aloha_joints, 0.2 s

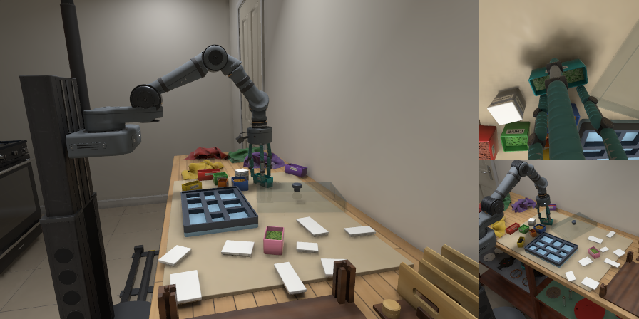R joints 4 -6 54 89 -12 41 -61, 644 -4 55, 2 -1 -100, 80 -61 2, 64. Torso joints 870. Base. Camera 358 -1137 396, 17 96 -23, 98 -18 -3
[0.076, -0.103, 0.950, 1.552, -0.204, 0.721, -1.065, 0.50, 0.870, 0.000, 0.000, 0.000]

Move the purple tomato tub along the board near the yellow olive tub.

[0.090, -0.115, 0.889, 1.556, -0.176, 0.761, -1.135, 0.58, 0.870, 0.000, 0.000, 0.000]
